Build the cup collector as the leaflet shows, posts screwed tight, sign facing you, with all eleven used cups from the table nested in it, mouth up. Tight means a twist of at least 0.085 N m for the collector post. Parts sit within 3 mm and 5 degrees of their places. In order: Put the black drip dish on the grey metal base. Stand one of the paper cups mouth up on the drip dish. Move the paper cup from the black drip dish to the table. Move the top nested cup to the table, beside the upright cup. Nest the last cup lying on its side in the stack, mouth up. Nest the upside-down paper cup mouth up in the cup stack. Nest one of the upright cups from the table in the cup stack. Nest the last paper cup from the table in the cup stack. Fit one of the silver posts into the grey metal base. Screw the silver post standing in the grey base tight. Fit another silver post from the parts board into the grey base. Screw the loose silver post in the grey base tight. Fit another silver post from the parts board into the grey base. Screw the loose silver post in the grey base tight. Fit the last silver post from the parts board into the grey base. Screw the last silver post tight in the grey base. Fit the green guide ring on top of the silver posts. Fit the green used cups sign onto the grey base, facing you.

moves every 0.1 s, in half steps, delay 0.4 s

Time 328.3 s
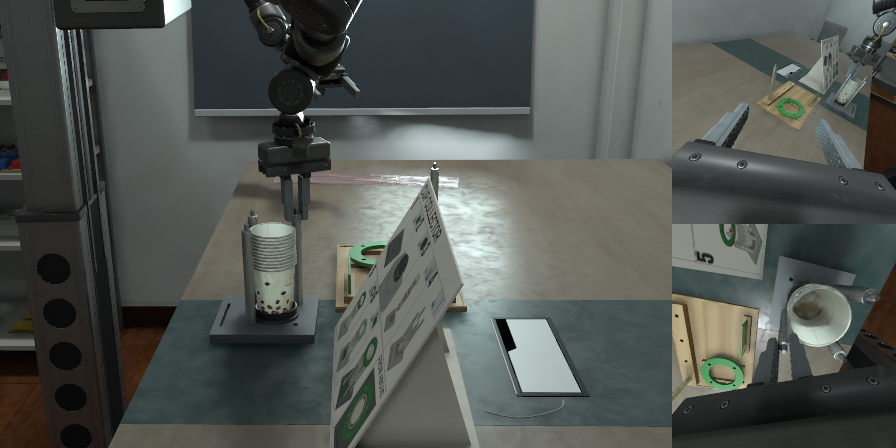C519 R479608580500600499402500478015e494511528 L498582718543531415411498454088e430507791

R503502505502602498500
R504502503502602498500
R504502503502600498500e495504495
R504502501502596498514
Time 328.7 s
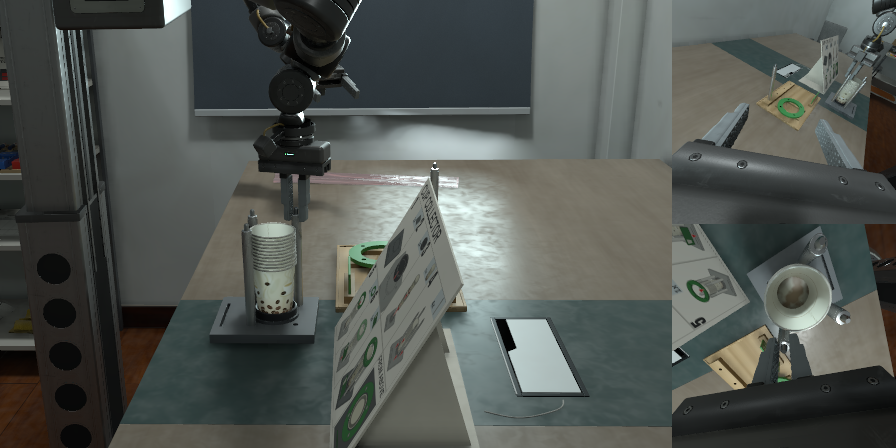C519 R479608580500600499411500545015e493513527 L498582718543531415411498454088e430507791

R506502501500562498509
R506502501500526500500
hold
R500500500502494500500
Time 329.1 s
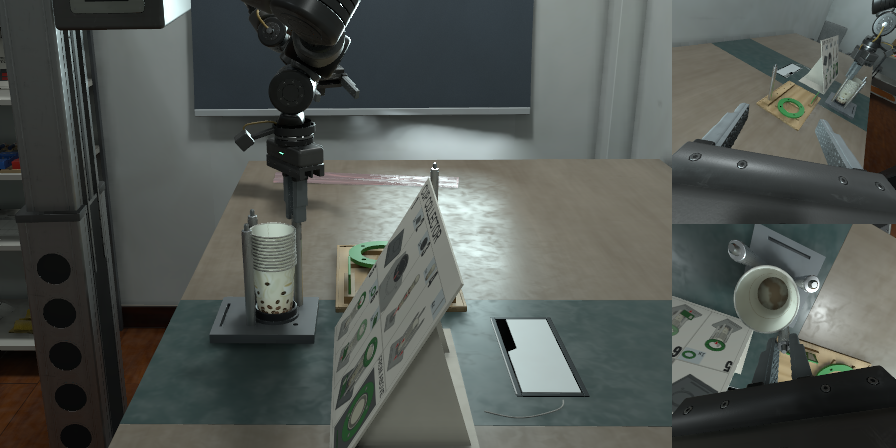C519 R479608580500600500453500588015e492514526 L498582718543531415411498454088e430507791

R498500500502454498500
R496500499500412498500
R498500500500388500500e507490507
R500498500500380500500
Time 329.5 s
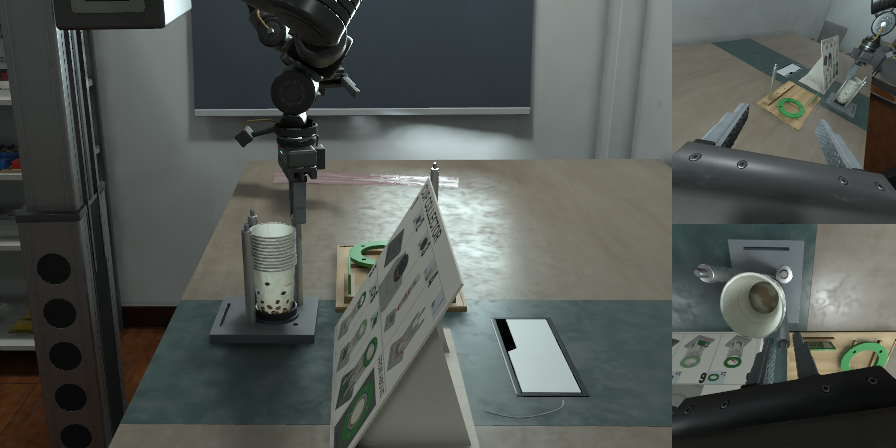C519 R480608581500600500479500598024e492514526 L498582718543531415411498454088e430507791

R502498500500380500500
R498500500500382500500
R498500500500382500500e507492507
R498500500500382500500
